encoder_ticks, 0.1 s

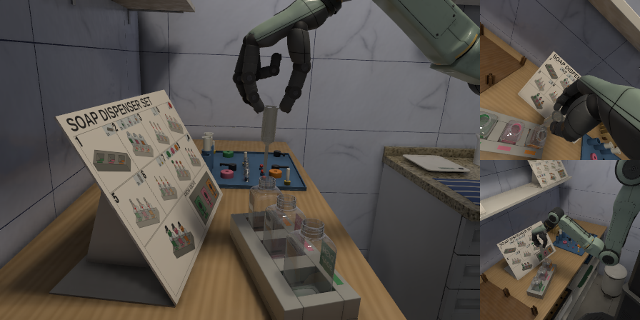R joints -31 -2 128 -5 -89 5, 462 230 278, 1 -1 -100, 92 40 0, 25, tips 20 33 148, 30 77 150, 8 78 150, -14 49 74. Torso joints 834. Base. Camera 295 766 341, 36 -89 -28, -92 -39 4
1698,2021,3503,1995,1039,2109,25,20,33,148,30,77,150,8,78,150,-14,49,74,834,0,0,2048

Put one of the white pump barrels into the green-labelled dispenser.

1601,2013,3522,1949,1021,2183,10,19,38,147,30,75,150,8,75,149,-14,49,73,834,0,0,2048
